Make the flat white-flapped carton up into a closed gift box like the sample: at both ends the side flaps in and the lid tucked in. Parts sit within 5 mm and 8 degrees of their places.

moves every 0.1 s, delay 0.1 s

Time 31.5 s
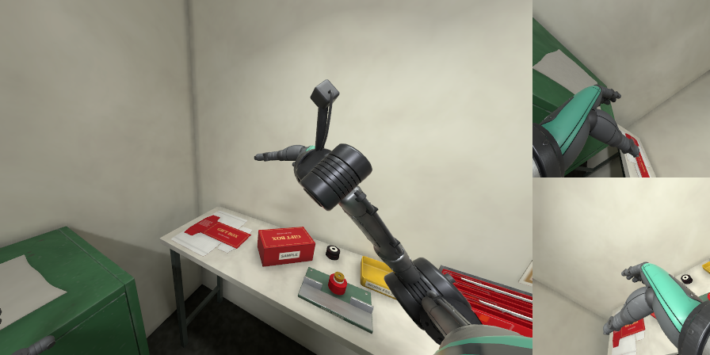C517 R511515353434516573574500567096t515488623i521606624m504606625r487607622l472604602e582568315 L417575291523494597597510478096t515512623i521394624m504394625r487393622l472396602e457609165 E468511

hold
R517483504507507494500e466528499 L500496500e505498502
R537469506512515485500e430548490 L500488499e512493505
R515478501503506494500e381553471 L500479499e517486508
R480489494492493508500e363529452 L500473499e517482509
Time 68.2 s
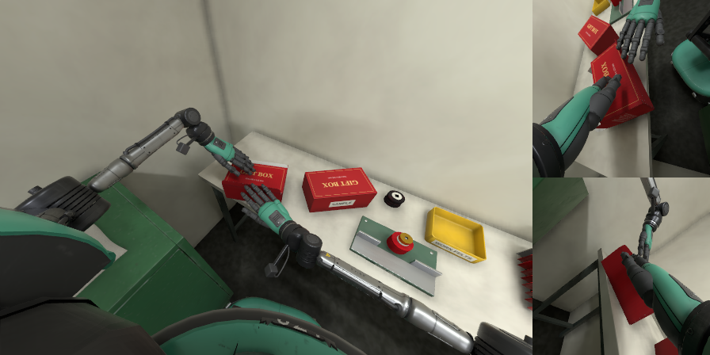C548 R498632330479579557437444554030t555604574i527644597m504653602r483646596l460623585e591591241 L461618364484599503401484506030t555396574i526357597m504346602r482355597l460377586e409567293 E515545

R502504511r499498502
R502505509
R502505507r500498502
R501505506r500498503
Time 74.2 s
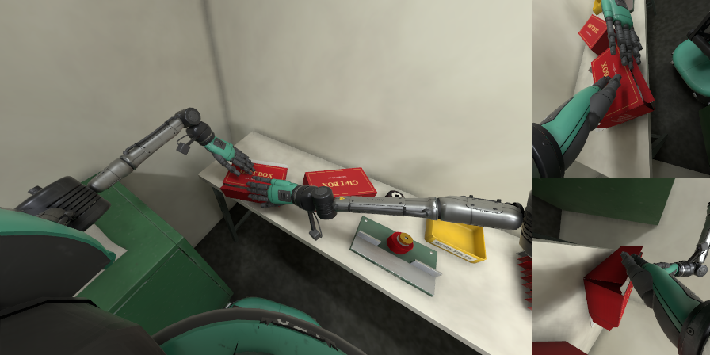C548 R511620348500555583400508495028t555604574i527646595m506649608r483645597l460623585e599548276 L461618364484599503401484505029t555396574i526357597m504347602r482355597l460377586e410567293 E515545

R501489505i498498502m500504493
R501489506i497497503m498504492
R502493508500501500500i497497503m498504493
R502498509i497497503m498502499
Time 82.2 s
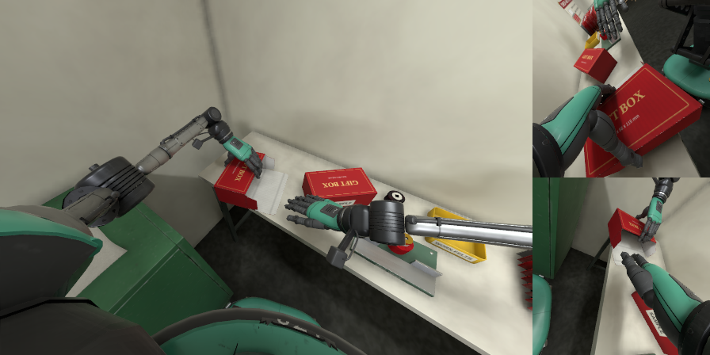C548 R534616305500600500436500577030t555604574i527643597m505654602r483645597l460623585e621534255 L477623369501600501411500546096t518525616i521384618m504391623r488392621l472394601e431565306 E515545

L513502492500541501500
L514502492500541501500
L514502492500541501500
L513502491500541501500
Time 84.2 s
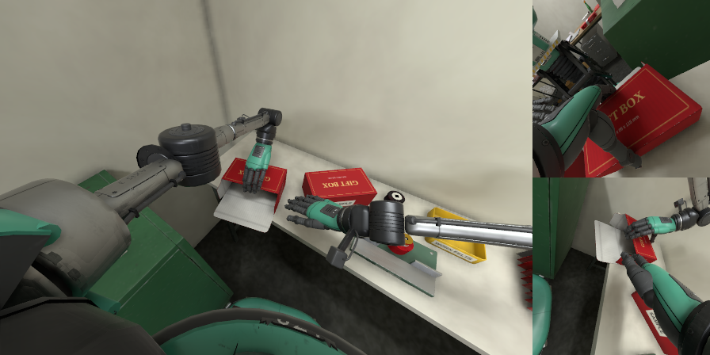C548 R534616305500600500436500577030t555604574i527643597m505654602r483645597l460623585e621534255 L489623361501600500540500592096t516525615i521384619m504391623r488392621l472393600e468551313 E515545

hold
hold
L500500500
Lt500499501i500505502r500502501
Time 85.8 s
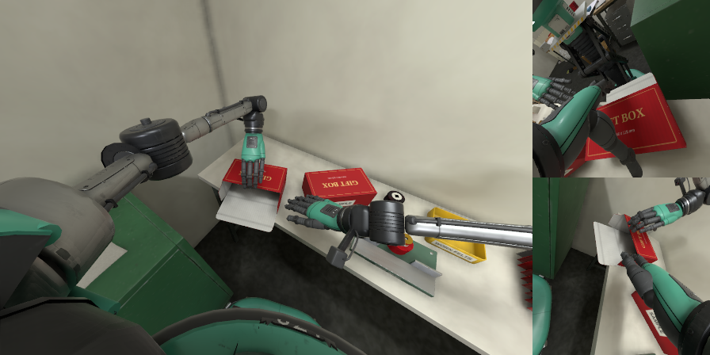C548 R534616305500600500436500577030t555604574i527643597m505654602r483645597l460623585e621534255 L484614362497600504496495600096t516536606i521370607m504371609r487371606l471379588e449550315 E515545

L476493504505455503500i500501500e446501490
L477493504505455502500l499497496e447502486
L477494504505455502500l499497496e450501483
L477494504505455503500e453499481
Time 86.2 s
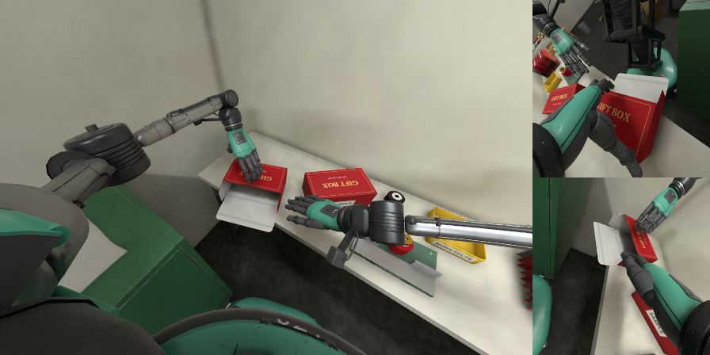C548 R534616305500600500436500577030t555604574i527643597m505654602r483645597l460623585e621534255 L474611364489599507439487578096t516536606i521370607m504370608r487369604l470378587e428551311 E515545

L478493504505455503500e456496479
L478494504505456502500e459494478
L483495504504467501500
L491498501502483501500
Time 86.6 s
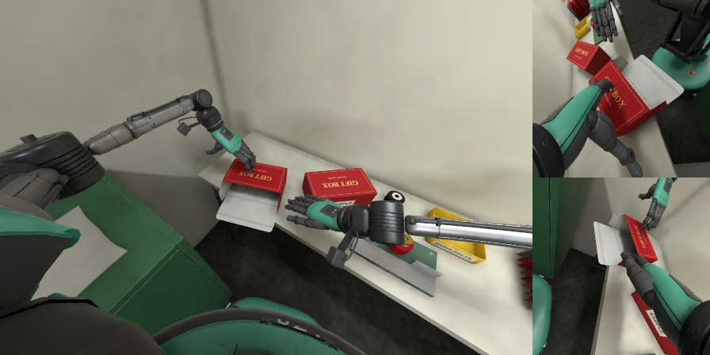C548 R534616305500600500436500577030t555604574i527643597m505654602r483645597l460623585e621534255 L465609366481598505406480527096t516536606i521371607m504370608r487369604l470377586e410549303 E515545

hold
hold
hold
Li500499500
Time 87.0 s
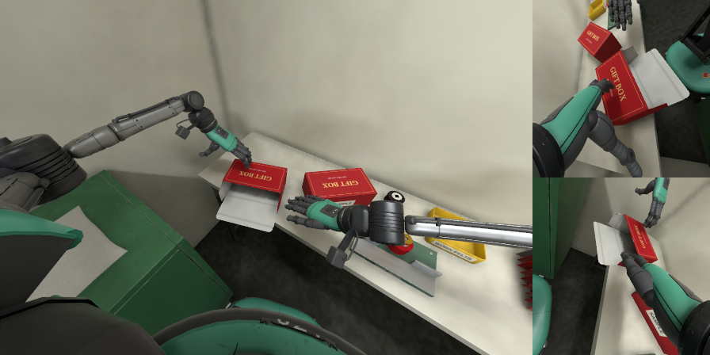C548 R534616305500600500436500577030t555604574i527643597m505654602r483645597l460623585e621534255 L462608366479598503403479512096t516536606i521371607m504370608r487369604l470377586e407548300 E515545

Lt519488508i501497499m500498500
Lt550457510i502495497m500493500r499497499l498498498
Lt565423496i504490493m501483497r497492497l496498498
Lt547400473i504492494m501480493r496491497l493499498
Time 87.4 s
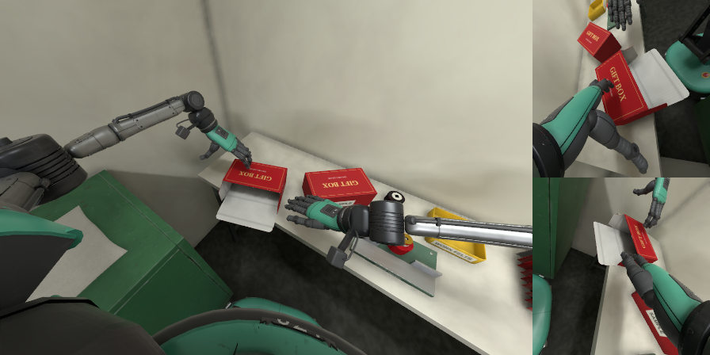C548 R534616305500600500436500577030t555604574i527643597m505654602r483645597l460623585e621534255 L463608366479598503403479513096t536524614i522368605m504367608r487369604l470377586e407548300 E515545

Lt502400458i503492493m501488496r496492497l492499498
Lt476431467i502496496r498496498
Lt473466486m500499500r499498498l496499499
Lm500498499r500497497l498499498
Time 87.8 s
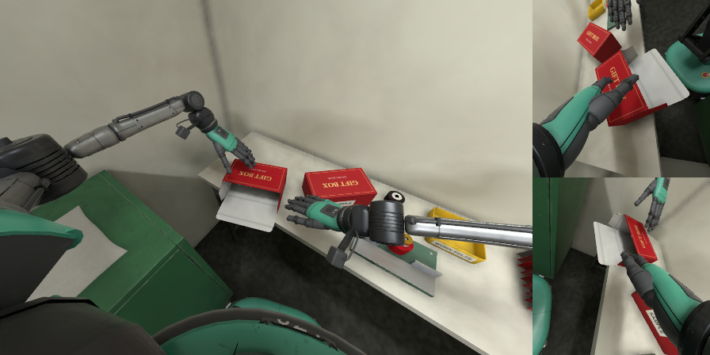C548 R534616305500600500436500577030t555604574i527643597m505654602r483645597l460623585e621534255 L463608366479598503403479513040t575408577i526358597m505348603r483358600l462377585e407548300 E515545

R500502500 L499501501t491496500
R500512502500501500500 L498508501500499500500l500501501
R500523504500502500500 L497516501500498500500m500500499
R500530505500502500500 L496521502500498500500m500499498
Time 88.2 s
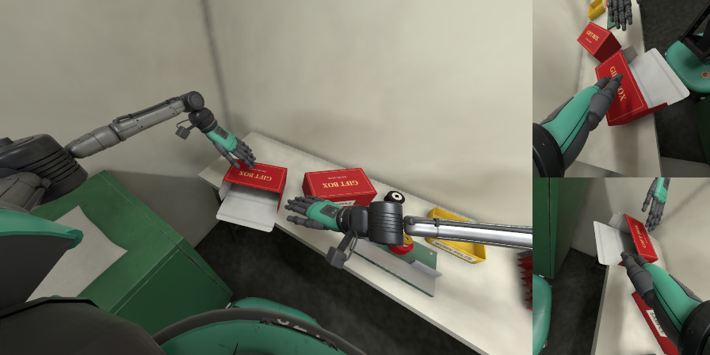C548 R534617306500600500437500577030t555604574i527643597m505654602r483645597l460623585e621535255 L462609367479598503403479512030t557397574i527357597m505346602r483355597l460376584e407549300 E515545

R499530506500502500500 L496521502500498500500m500500499
R499529506500502500500 L496520502500498500500
R500526505 L497519501500498500500m500501501
R500516503 L498513501m499501502
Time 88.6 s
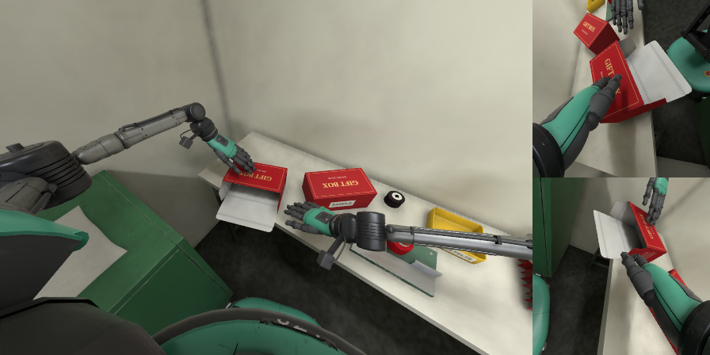C548 R533629308500600500439500579030t555604574i527643597m505654602r483645597l460623585e618543257 L461617367479598503403479509031t556396574i527357597m505344598r483355597l460377585e408552300 E515545

Re498502502 L499510500i500501501m497505507
R500501501 Li500501502r499501501
R501500501500501500500 Lm496506508r499502502
Lm496507509
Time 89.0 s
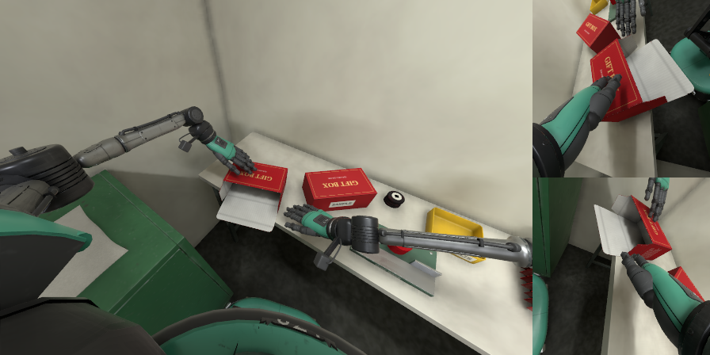C548 R533634309500600500439500580030t555604574i527643597m505654602r483645597l460623585e617546259 L460619368483599503402483508032t556396574i527356596m507341595r483354596l460377585e408553300 E515545

R500500501 Lm496508510r500502502
Li500501501m496509511
R497506501502501502500 Lm496510512
R492513502506504504500 Lm495511512r500501502
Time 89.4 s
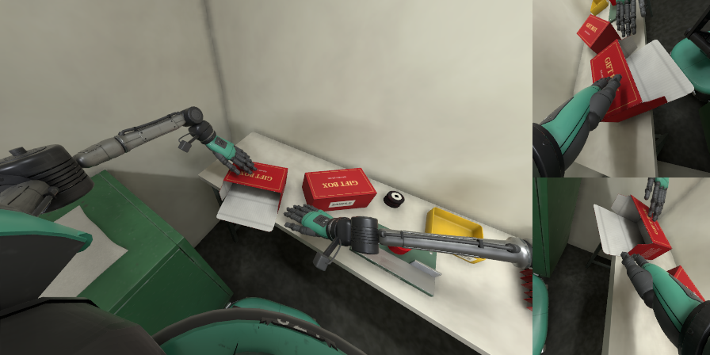C548 R533634309500600500440500580030t555604574i527643597m505654602r483645597l460623585e617546259 L460619368484599503402483509032t556396574i527356597m506342596r482355597l460377585e408553300 E515545

R486517502507505505500 Lm495512513r500501502
R481515504507505504500 Lm495512513
R477509506505503503500e487522505 L499508500r500501500
R473505508e484514513 Lm495512513
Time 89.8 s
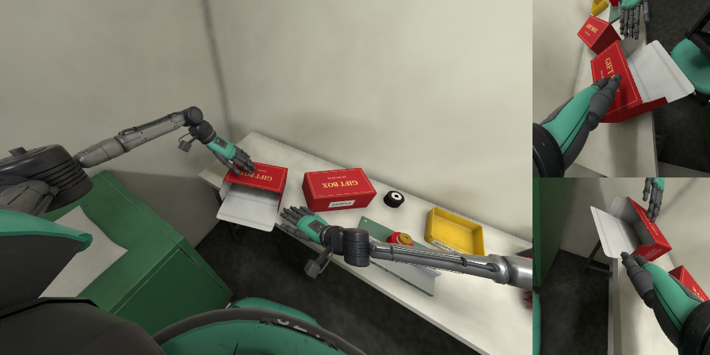C548 R528639310495600508445490583030t555604574i527643597m505654602r483645597l460623585e615556256 L461619368484599503402484509031t556396574i527357597m505343598r482356599l460377585e407553300 E515545

R471501510e481510519 Lm495513513
R469500511m500497503e478509520 Lm495514514r501500501
R470500513m501497502 Lr501499500
R471499515m501499501 L498508500499499506500i500500499m495513514
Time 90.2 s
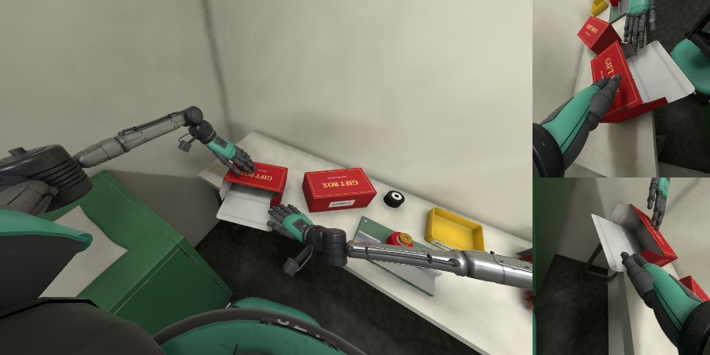C548 R517640313493599511446488583029t555604574i527643597m504652604r483645597l460623585e607561262 L461619368484599503402484509031t556396574i527357597m505344598r482356598l460377585e407553300 E515545

R477500516m501503496 Lr500500499
R485500516r499500499 Lm495513514
R492500517 Lm496515515
R496500517 Lm497517517
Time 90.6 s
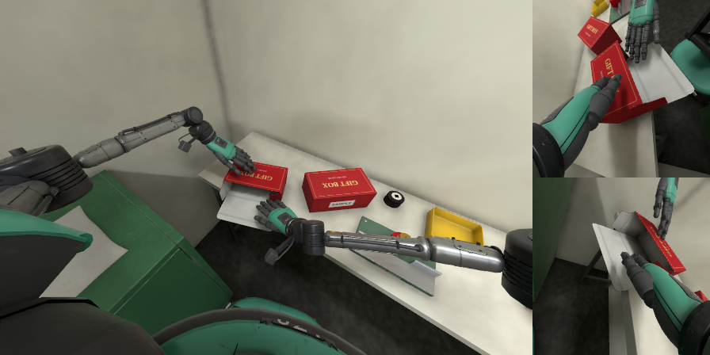C548 R508640318494599510446488583029t555604574i527643597m505653603r483645598l460623585e599564268 L461619368485599503402484509031t556396574i527357597m503344598r483356598l460377585e408553300 E515545

R490499502
R479497479e492507502 Lm498518517
R463496469e482513504 Lm498518517
R453497480e469515511 Lm498518518
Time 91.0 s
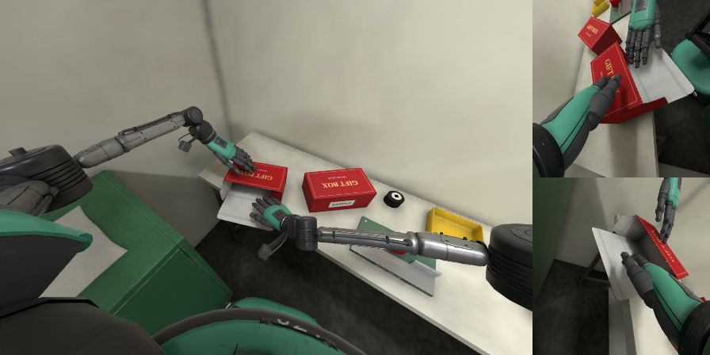C548 R503640318493599510446488583030t555604574i527643597m505653602r482645597l460623585e596565270 L461619368485599503402485509030t556396574i527357596m503345599r483356597l460377585e407553300 E515545

R445498493e457515515 Lm498518517
R442499502e450512516
R440499506e446509514
R441499510e444507511 Lm499518517
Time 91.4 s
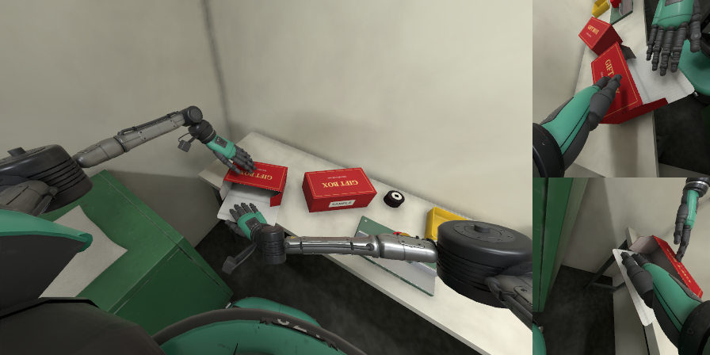C548 R482638313494599510446488583030t555604574i527643597m505653602r482645597l460623585e580570275 L461619368485599503402485509030t556396574i527357596m503346601r483356597l460377585e407553300 E515545

R443499514e445512502
R447499519e447518491 Lm499518516
R460502525e456520485
R479504530e469516485
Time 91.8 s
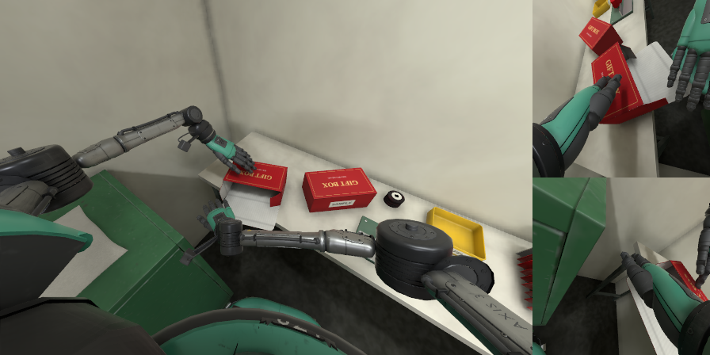C548 R459638317494599510446488583030t555604574i527643597m505653602r482645597l460623585e558575276 L461618368486599503401485509030t556396574i527357596m504346602r483356597l460377585e407553300 E515545

R500506528e488513488
R515505521e506509492
R526504511e521506496
R533502504e531504497
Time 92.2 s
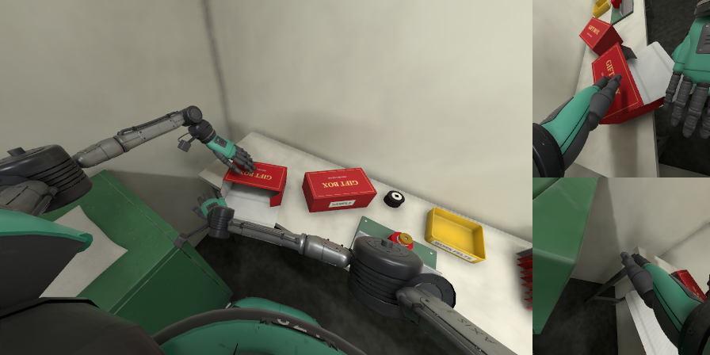C548 R456639326494599510446488583030t555604574i527643597m505653602r482645597l461623585e551580271 L461618368486599503401486508029t556396574i527357596m504347602r483356597l460377585e407553300 E515545

R535502500e534503497 L497510500m499517515
R534502500l499499500e533502496
R530501502e528500497
R527500506l498499500e524498498
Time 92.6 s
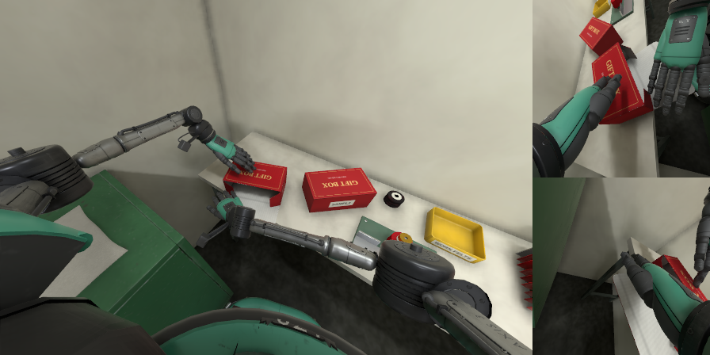C548 R469640327493599511446487583030t555604574i527643597m505653602r482645597l461623585e563581270 L461618368486599503401485508029t556396574i527357596m504347602r483356597l460377585e407553300 E515545

R522501510r499499502l499500500e517496500
R516501513l500500501 Lm499516515
R510501515l501500500
R507501516r499501499l501500500
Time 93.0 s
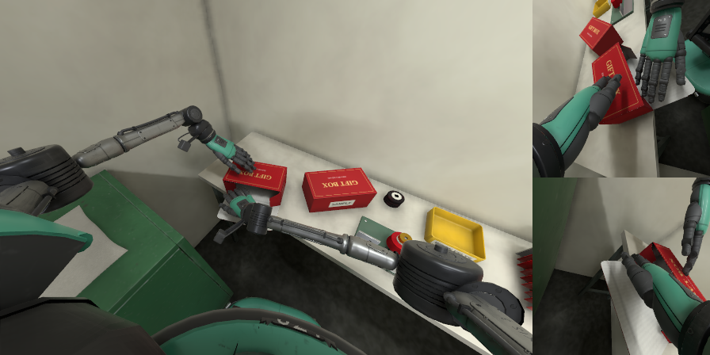C548 R478640330493599511446487583030t555604574i527643597m505653602r483644598l459623585e570580270 L461618368486599503401485508029t556396574i527357596m504347602r483356597l460377585e407553300 E515545

R504499500m499500500 Lm499516515
R500495473m498500500
R498494452e517511484
R498493446e516511483 Lm499517515
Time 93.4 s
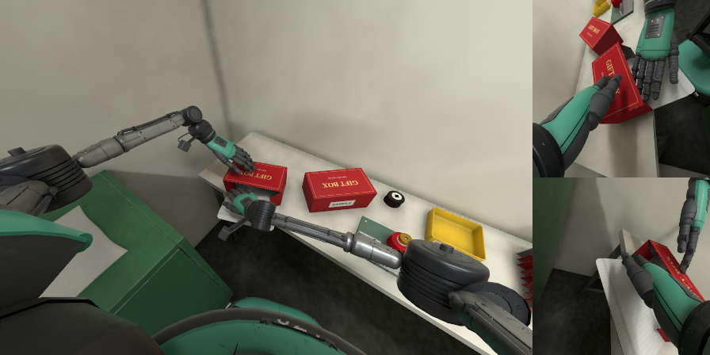C548 R479639328493599511446488583029t555604574i527643597m505653602r482645598l460622585e573580269 L461619368486599503401485508030t556396574i527357596m505346602r483356597l460377585e407553299 E515545

R498495459e511508487
R498498479e504504493
hold
R500501501
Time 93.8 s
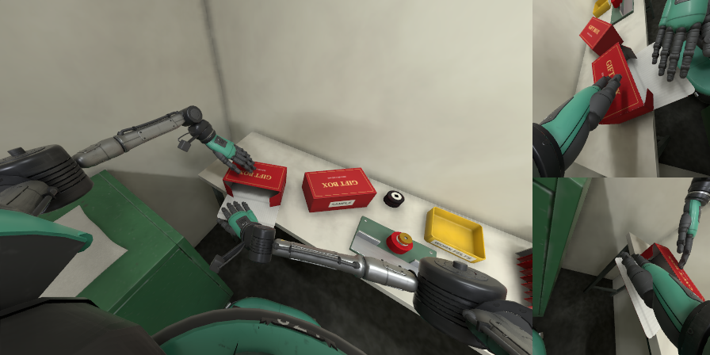C548 R479637313493599511446487583029t555604574i527643597m504653602r482645598l460622585e577584264 L461618368485599503401485508029t556396574i527357596m504347602r483356597l460377585e407553300 E515545

hold
Lm499516514
hold
R500501502
hold
R500501502 Lm499516515
hold
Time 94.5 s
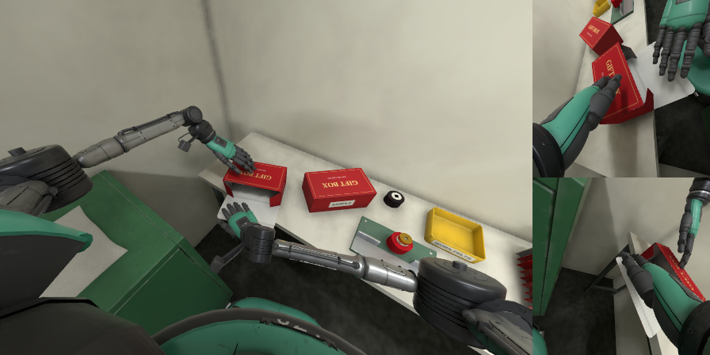C548 R479637313493599510446488583029t555604574i527643597m504653602r482645598l460622585e577584264 L461619368485599503401485508029t556396574i527357596m504347602r483356597l460377585e407553300 E515545

hold
R502504483499499500500 L497509499
R504508465499497500500 L497508499
R504515458499496499500
R504522468499497499500e507508486
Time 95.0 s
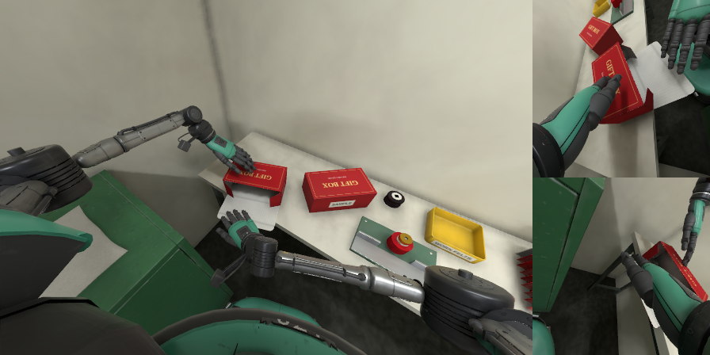C548 R480639304493599510444488582029t555604574i527643597m504653602r482645598l460622585e580585261 L461618368485599503401485508029t556396574i527357596m504347602r483356597l460377585e407553299 E515545

R502535481e500508489
R501543494 L497508500m500515514
R502539507
R504527516
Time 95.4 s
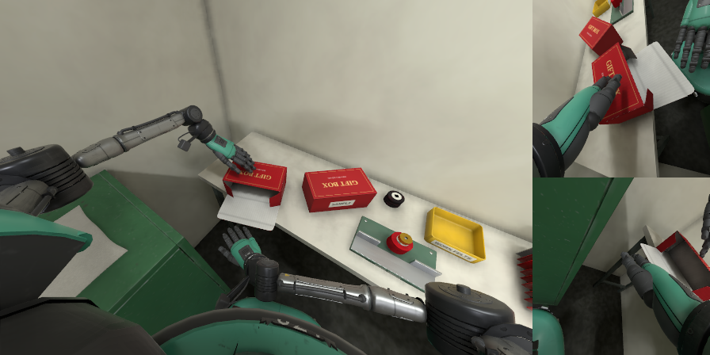C548 R481653297494599509442489581029t555604574i527643597m504653602r482645598l460622585e580589256 L461618368485599503402485508029t556396574i527357596m504347603r483356597l460377585e407553300 E515545

R505506519 Lm500515514
R504487517
R504469515e509487514
R504459516l500499501e511484516
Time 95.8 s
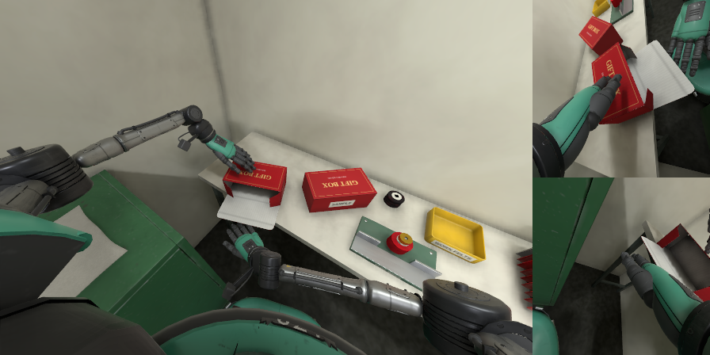C548 R483654303494599509442489581029t555604574i527643597m504653602r482645598l461622585e579588257 L461618368485599503402484508029t556396574i527357596m504347602r483356597l460377585e407553300 E515545

R507456523501500501500e512481517 Lm500514513
R510460529502499502500
R514471530508498504500l499500500
R517482530514497505500 Lm504515514
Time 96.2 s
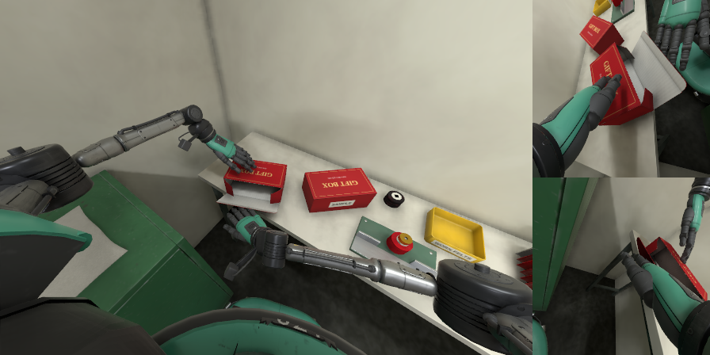C548 R485638311492599511442486580029t555604574i527643597m504653602r482645598l463619589e584582263 L461618369485599503401485507030t556396574i527357596m496346601r482356597l460377585e407553300 E515545

R518493527518497505500l496503497 Li500500501m509515515r501501501
R516498520519497504500l497504496 Lm506514514r500499500
R514501517519498503500 Lr500499500
R512501516519498502500 Lm507514513
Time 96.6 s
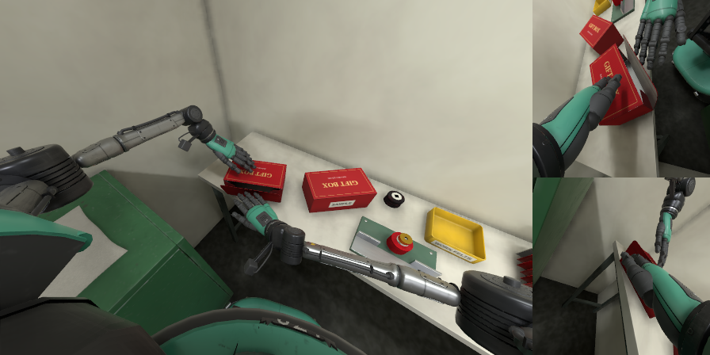C548 R491634322484593535440463571029t555604574i527643597m504653602r482645598l460623585e591582258 L461618368485599503401484507029t556396574i526356597m500347602r482355597l460377585e407553299 E515545

R510501515519499501500l499502498e500515478 Lm508513512
R508501513518499501500l499501499e497515478 Lm508513512
R505502509512500500500l499501499 Lm509514513
R502501504l500500499 Lm509514513
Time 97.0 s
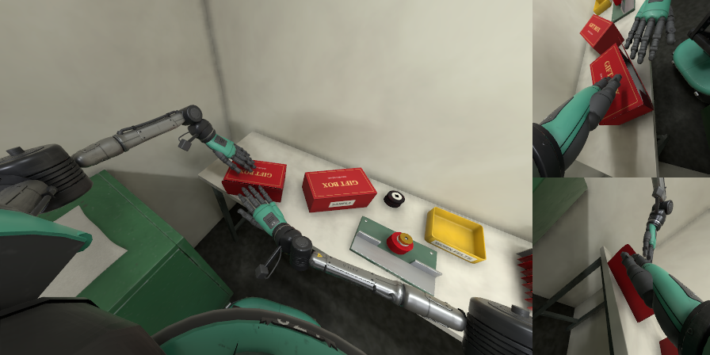C548 R495634328482581556440446559029t555604574i527643597m504653602r483645598l459624583e592587249 L461618368485599503401484507029t556396574i526357597m501347602r482355597l460377585e407553299 E515545

Rl501500500 Lm510514513
Rl501499501
hold
Rl500499500 Lm510514512
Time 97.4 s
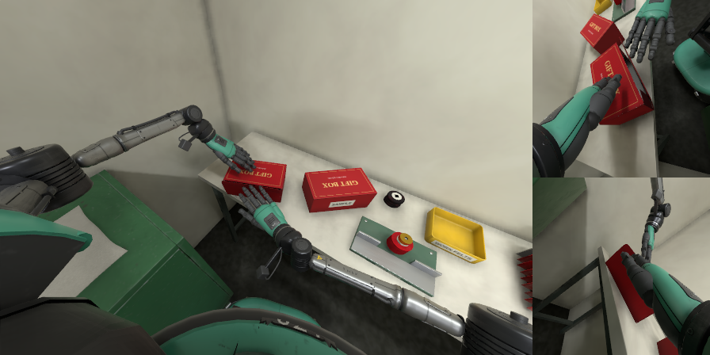C548 R495634329482580558440445558029t555604574i527643597m504653602r483645598l460623586e591588247 L461618369484599503401484506029t556396574i526357597m503347602r482355597l460377585e407553299 E515545

Rl500502497
R499500500l500502497
hold
Rr499500499 Lm508514513
Lm508515513
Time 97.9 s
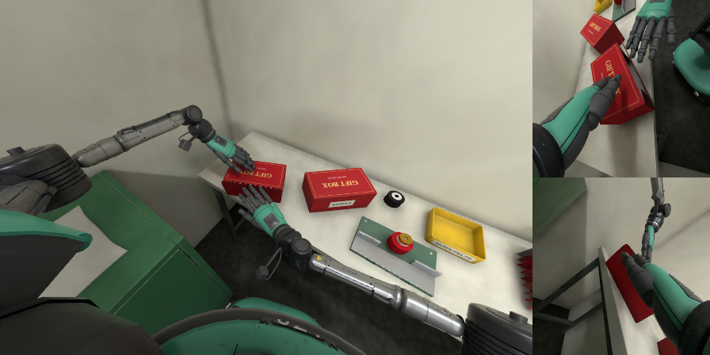C548 R495634329482580558440445558029t555604574i527643597m504653602r483645598l461621588e591589247 L461618368484599503401484506029t556396574i526357597m505347602r482355597l460377585e407553299 E515545

Rr499500499l499502497
Rr499499501
R502499503500499500500 Lm508515514
R505497508500497500500
R507496512500497500500r499499501
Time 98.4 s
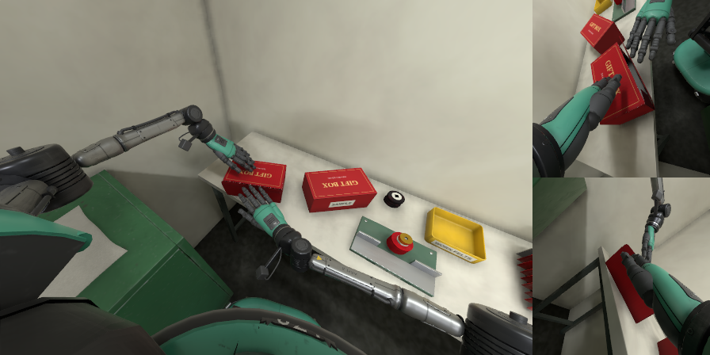C548 R495634329482579558440444557029t555604574i527643597m504653602r482644598l461621588e591588247 L461618369484599503401484506029t556396574i526357597m505347602r482355597l460377585e407553299 E515545

R508496513500497500500 Lm508514513
R507497513500497500500r500501499
R506499514 Lm507513513
R504501514r500500501l499502496
